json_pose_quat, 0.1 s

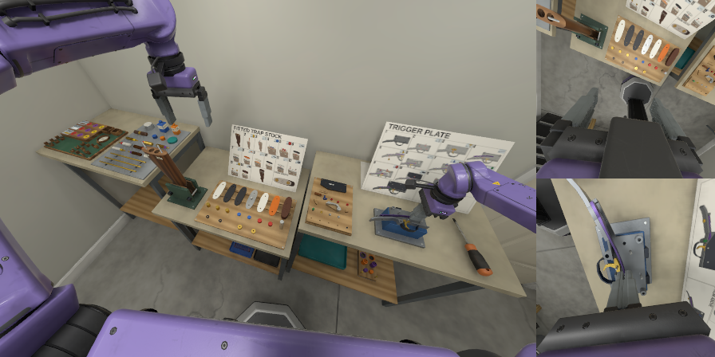R 476 -476 965, 0 0 -100, 98 -18 0, 1. L 545 263 1257, 0 0 -100, 0 -100 0, 94. Base. Camera 127 7 1529, 64 6 -77, 9 -100 0
{"right": {"position": [0.476, -0.476, 0.965], "rotation": [0.001, -0.768, -0.640, 0.000], "gripper": 0.001}, "left": {"position": [0.545, 0.263, 1.257], "rotation": [0.000, -1.000, 0.000, 0.000], "gripper": 0.094}, "base": [0.000, 0.000, 0.000]}

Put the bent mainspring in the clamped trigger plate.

{"right": {"position": [0.475, -0.476, 0.959], "rotation": [0.001, -0.768, -0.641, -0.001], "gripper": 0.000}}
